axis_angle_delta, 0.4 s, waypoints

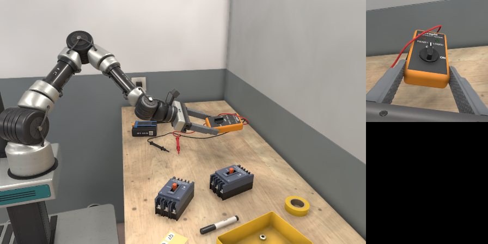R 675 -10 152, 93 -2 -36, -12 -96 -26, 76. Camera 258 -973 617, 27 88 -40, 96 -29 0

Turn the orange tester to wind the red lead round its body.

position: -2.1 3.9 9.9; rotation: 0.94 -0.26 -0.20 41.1; gripper: 6.6
